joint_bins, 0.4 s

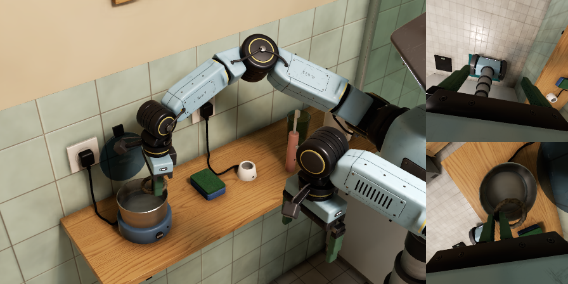R joints -51 135 32 70 -56 73 -157, 527 -450 150, 6 -3 -100, -27 -96 1, 11. L joints 115 4 -89 76 -66 99 -106, 420 -43 268, 0 0 -100, 0 -100 0, 110. Torso joints 303. Camera 974 404 1020, -47 -64 -61, -81 59 0

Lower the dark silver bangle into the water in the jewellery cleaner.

112 137 134 98 136 133 115 0 128 128 128 128 128 128 128 255 128
